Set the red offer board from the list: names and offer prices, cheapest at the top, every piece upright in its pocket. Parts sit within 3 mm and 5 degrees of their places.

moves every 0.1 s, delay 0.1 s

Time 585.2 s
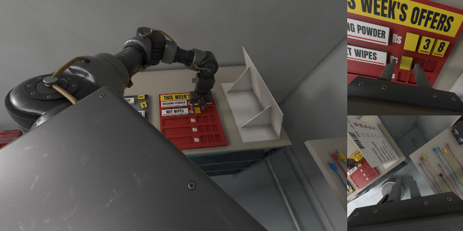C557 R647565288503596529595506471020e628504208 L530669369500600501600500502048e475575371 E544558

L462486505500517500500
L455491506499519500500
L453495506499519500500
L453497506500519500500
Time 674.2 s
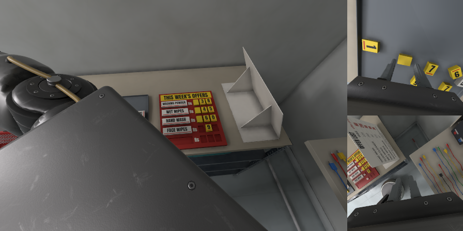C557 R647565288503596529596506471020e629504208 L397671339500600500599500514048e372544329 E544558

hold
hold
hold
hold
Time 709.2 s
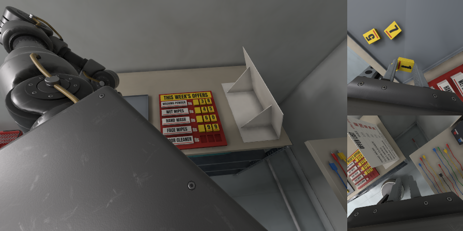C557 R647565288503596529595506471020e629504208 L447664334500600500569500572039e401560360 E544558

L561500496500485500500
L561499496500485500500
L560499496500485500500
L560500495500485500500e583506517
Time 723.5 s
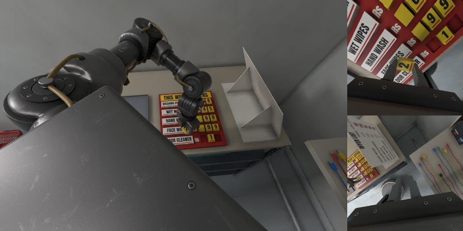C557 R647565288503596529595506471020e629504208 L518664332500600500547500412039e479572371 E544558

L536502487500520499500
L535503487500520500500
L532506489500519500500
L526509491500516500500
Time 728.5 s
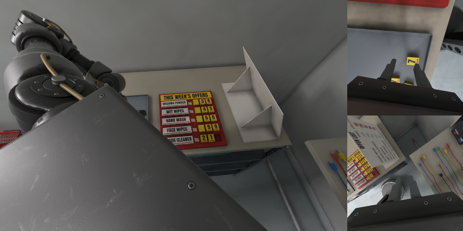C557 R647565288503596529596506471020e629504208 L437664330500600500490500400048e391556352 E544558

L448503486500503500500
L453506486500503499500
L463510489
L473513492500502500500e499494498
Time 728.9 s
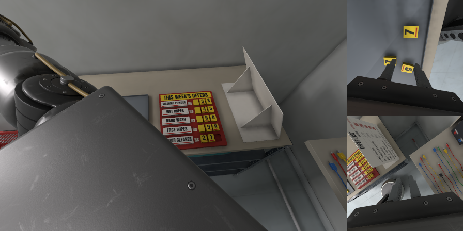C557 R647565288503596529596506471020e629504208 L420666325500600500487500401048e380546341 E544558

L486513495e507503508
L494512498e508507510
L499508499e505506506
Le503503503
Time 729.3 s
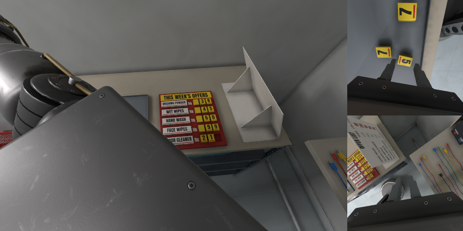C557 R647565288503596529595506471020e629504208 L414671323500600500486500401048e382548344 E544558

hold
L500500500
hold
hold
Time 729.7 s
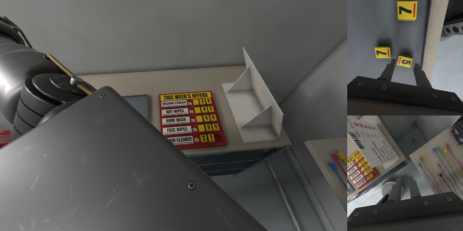C557 R647565288503596529596506471020e629504208 L414671323500600500486500401048e383549344 E544558

hold
L500504500
L500509500
L500513500
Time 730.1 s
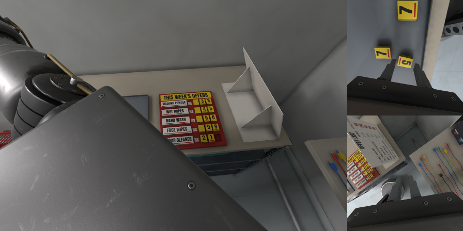C557 R647565288503596529595506471020e629504208 L414673324500600500486500401048e384550345 E544558

L500513500
L500509500
hold
L500501499
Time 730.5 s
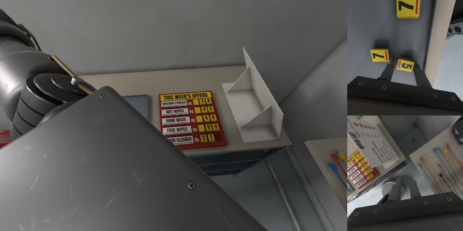C557 R647565288503596529595506471020e629504208 L414677323500600500486500401048e386554347 E544558

L500500499
L500500500500500500484
hold
hold
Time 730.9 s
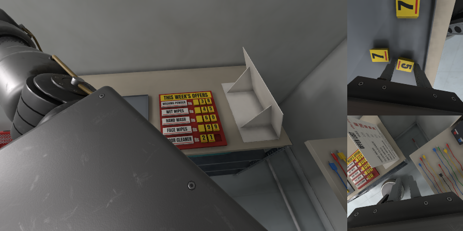C557 R647565288503596529595506471020e629504208 L414677323500600500486500401040e386554348 E544558

hold
hold
L500500500500500500492
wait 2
L500490500
L501480500500499500500
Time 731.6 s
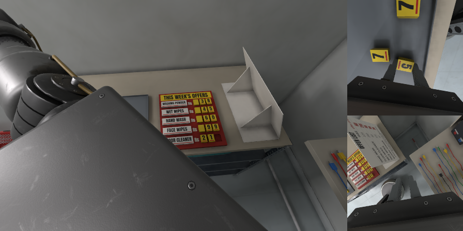C557 R647565288503596529596506471020e629504208 L414676323500600500486500401039e385553347 E544558

L505476501500493500500
L510479502500487500500
L518484505500483500500
L524487508500481500500
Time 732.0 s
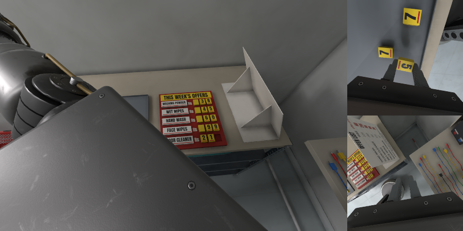C557 R647565288503596529595506471020e629504208 L418667325500600500501500400039e382547344 E544558

L528491509500480500500
L529494508500480500500
L530496508500480500500
L530497507500479500500
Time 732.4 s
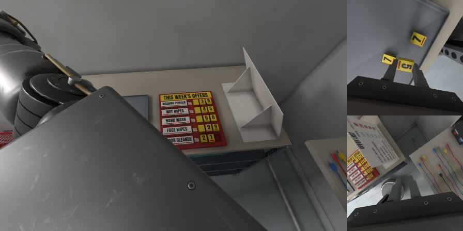C557 R647565288503596529595506471020e629504208 L431664328500600500531500405039e386551348 E544558

L530498507500479500500
L531499507500480500500
L531500507500480500500
L530500507500480501500
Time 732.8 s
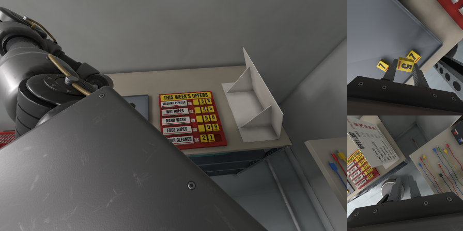C557 R647565288503596529595506471020e629504208 L443664331500600500556500417039e394559355 E544558

L530500506500479501500
L530500505500479500500
L531500505500479500500
L530500504500480500500
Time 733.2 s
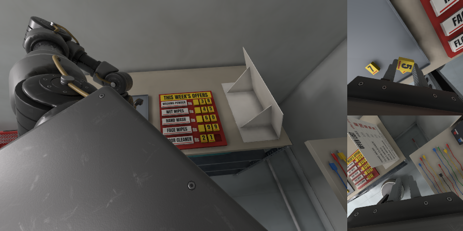C557 R647565288503596529595506471020e629504208 L454664332500600500575500434039e406566362 E544558

L531500504500480500500
L531500504500480500500
L531500504500479501500
L531500503500479501500
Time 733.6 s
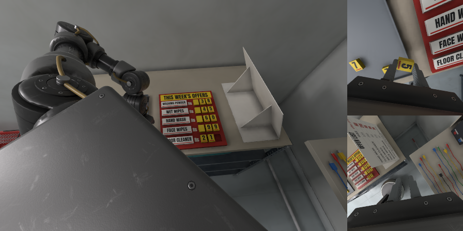C557 R647565288503596529595506471020e629504208 L468664334500600500592500461039e420572368 E544558

L531500503500480500500
L530500502500480500500e535503511
L531500502500480500500e539499511
L531500501500480500500e542494511
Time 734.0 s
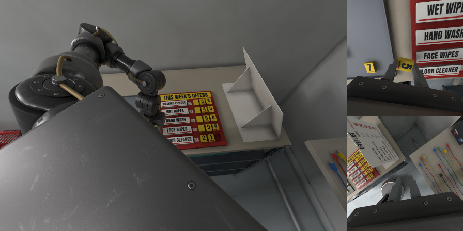C557 R647565288503596529595506471020e629504208 L478664335500600500599500484039e435574372 E544558

L531500501500480500500e541493509
L531499501500480500500
L531499501500480500500
L531500500500480500500e535498502
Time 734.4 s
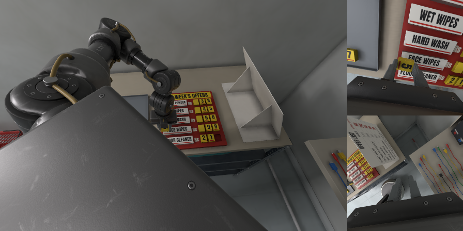C557 R647565288503596529595506471020e629504208 L492664335500600500599500516039e450572374 E544558

L530500499500480500500e537493502
L531500499500479500500e536493501
L531499499500479500500
L531499499500480500500
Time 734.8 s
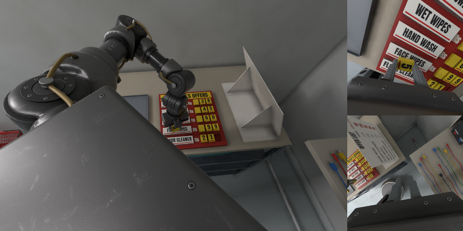C557 R647565288503596529595506471020e629504208 L503664335500600500592500540039e464570374 E544558

L531499498500480500500
L531500498500480500500
L531500497500480500500e532493495
L531500497500480499500e532491494
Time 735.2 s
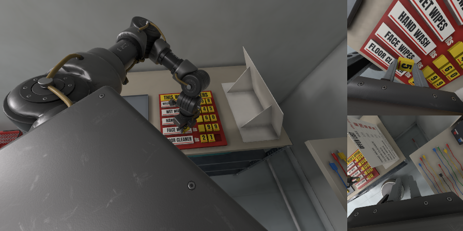C557 R647565288503596529595506471020e629504208 L516664334499600500577501563039e476570372 E544558

L531500497501480499500
L530500496500480500500
L530499496500480500500
L530499496500480500500
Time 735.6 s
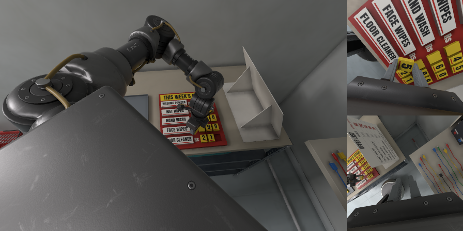C557 R647565288503596529595506471020e629504208 L528664333500600500556500583039e487569369 E544558

L530500495500480500500
L531500495500480500500
L530501494500480500500e527499487
L530502494500480499500e528493487
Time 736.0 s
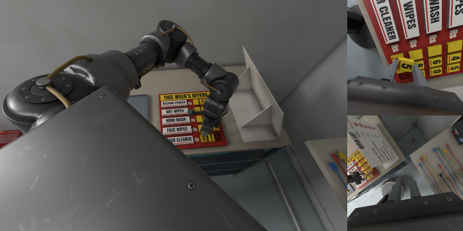C557 R647565288503596529595506471020e629504208 L540664330499600500531501595039e497570365 E544558

L530503494500480499500e527495486
L529504494500480500500
L526506494500482500500
L522509495500484500500
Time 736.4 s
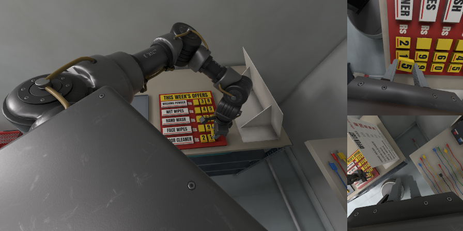C557 R647565288503596529595506471020e629504208 L553666328500600500502500600039e507570359 E544558

L514512497500488499500
L507513499501492499500
L502512500
L500509499500499500500
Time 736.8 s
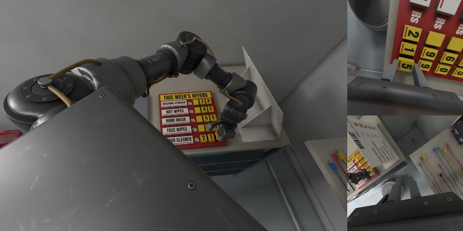C557 R647565288503596529595506471020e629504208 L556671327500600500492500600039e509574356 E544558

L499505500
hold
L500500500
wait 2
L500502500
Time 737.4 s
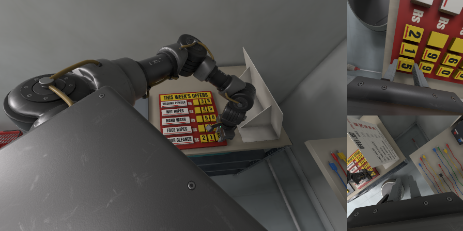C557 R647565288503596529595506471020e629504208 L555672327500600500492500600039e509575355 E544558

L500504500
L500505500
L500505500
L500506500
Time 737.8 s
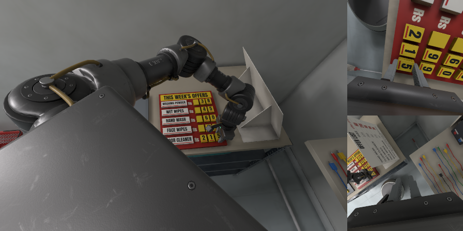C557 R647565288503596529595506471020e629504208 L556674327500600500492500600039e509577355 E544558

L499505500
L499503500
hold
hold
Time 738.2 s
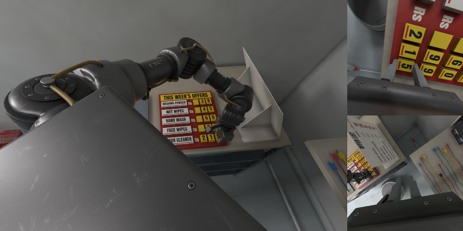C557 R647565288503596529596506471020e629504208 L556675327500600500492500600039e509578355 E544558

L500501500500500500510
L500501500500500500508
hold
hold
L500494500
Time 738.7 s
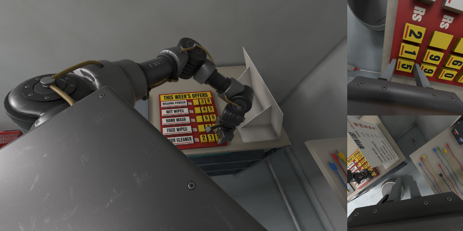C557 R647565288503596529595506471020e629504208 L555675327500600500492500600047e509578354 E544558

L500484500
L496472501
L490464503e494473513
L480460506500500500540e486466519
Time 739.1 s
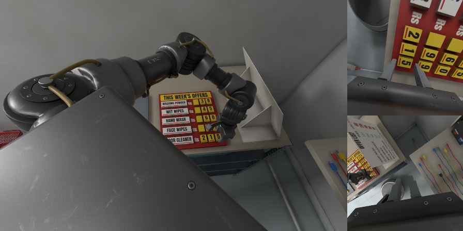C557 R647565288503596529595506471020e629504208 L554666327500600500492500600047e508571358 E544558

L467462510500500500540e479461522
L455469513500500501540e468464525
L448476515500500501539e460472525
L444484515e452484524
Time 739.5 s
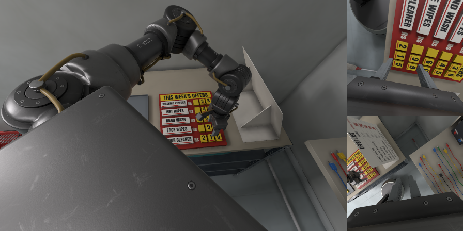C557 R647565288503596529596506471020e629504208 L538653332500600501492499600080e497558367 E544558

L443490516e447491522
L442494517e444493519
L443497517
L442499517
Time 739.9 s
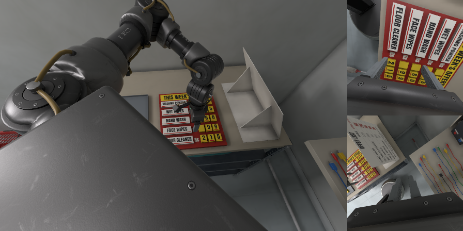C557 R647565288503596529596506471020e629504208 L516650339500600500492500600090e475555375 E544558

L443500516
L442500516
L443500516
L443500516
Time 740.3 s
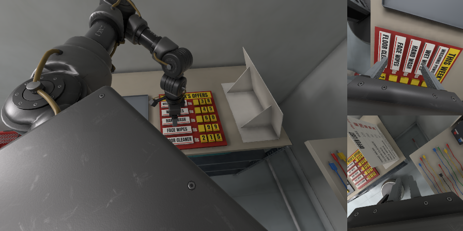C557 R647565288503596529596506471020e629504208 L493650346500600500492500600090e448555377 E544558

L443500516
L446500516
L451500514
L459500511
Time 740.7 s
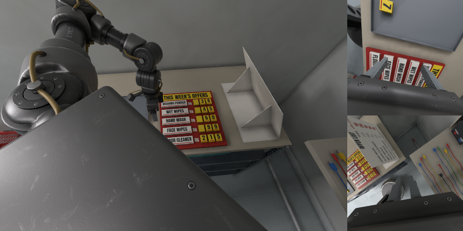C557 R647565288503596529596506471020e629504208 L472650352500600500492500600090e421554371 E544558

L468500509
L478500507
L486500505
L492500502
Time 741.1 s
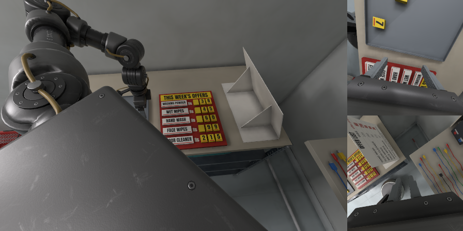C557 R647565288503596529596506471020e629504208 L461650355500600500492500600090e408554365 E544558

L497500501
hold
hold
hold
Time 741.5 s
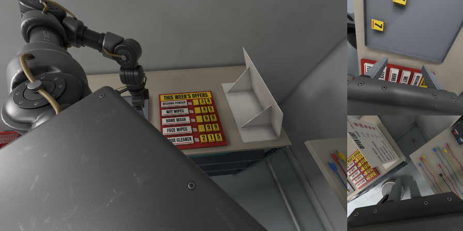C557 R647565288503596529595506471020e629504208 L461650356500600500492500600090e407554364 E544558

hold
hold
hold
hold
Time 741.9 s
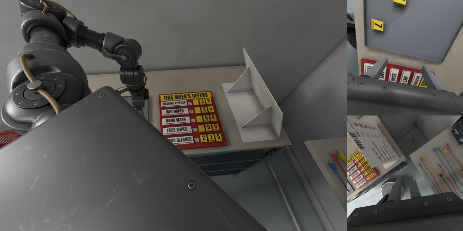C557 R647565288503596529595506471020e629504208 L461650356500600500492500600090e407554365 E544558

hold
hold
hold
hold
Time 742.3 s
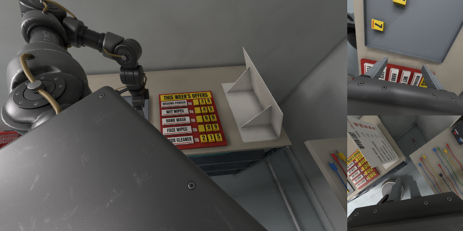C557 R647565288503596529596506471020e629504208 L461650356500600500492500600090e407554365 E544558

done
